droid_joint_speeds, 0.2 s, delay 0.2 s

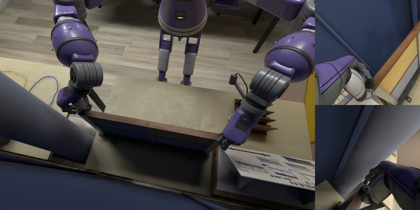R joints 121 34 -102 72 66 -101 112, 608 -293 1070, 0 0 -100, 22 -98 0, 23, tips 15 28 124, 24 66 125, 6 66 126, -10 43 56. L joints 123 51 -103 87 86 -52 20, 610 229 1068, 0 0 -100, -94 34 0, 24, tips 15 -26 124, 24 -66 126, 6 -65 125, -10 -44 56. Torso joints 470. Base. Camera 799 63 1657, -40 -12 -91, -20 98 -4

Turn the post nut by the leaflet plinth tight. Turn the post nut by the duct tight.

[0.05, 0.63, 0.03, 0.51, 0.03, 1.16, -1.69, 0.71, 0.000, -0.006, 0.000, 0.000, 0.000, 0.000, 0.000, 0.000, 0.000, 0.000, -0.006, 0.025, 0.06, -0.51, -0.10, -0.08, -0.45, -1.17, 2.17, 0.70, 0.000, 0.000, 0.000, 0.000, 0.000, 0.000, 0.000, 0.000, 0.000, 0.000, 0.004, 0.026, 0.000, 0.000, 0.000, 0.00]
